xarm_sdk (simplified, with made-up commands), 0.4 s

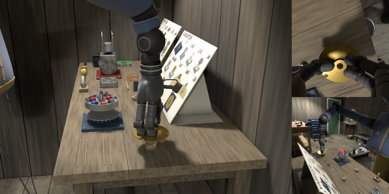R 768 -226 52, 1 0 -100, -21 -98 0, 20, tips 0 -25 158, 15 17 160, -15 18 160. Base. Camera 827 -1050 456, -9 94 -34, 100 9 0
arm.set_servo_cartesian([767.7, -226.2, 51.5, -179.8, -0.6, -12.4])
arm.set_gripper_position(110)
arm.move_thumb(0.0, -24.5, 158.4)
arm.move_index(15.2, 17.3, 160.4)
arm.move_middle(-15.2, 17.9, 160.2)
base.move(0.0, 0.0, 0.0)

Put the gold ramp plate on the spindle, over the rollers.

arm.set_servo_cartesian([738.7, -207.9, 136.2, -180.3, -0.5, 1.9])
arm.set_gripper_position(29)
arm.move_thumb(0.0, -19.2, 156.0)
arm.move_index(15.2, 11.7, 157.5)
arm.move_middle(-15.2, 12.5, 157.4)
base.move(-0.1, -0.1, 0.0)
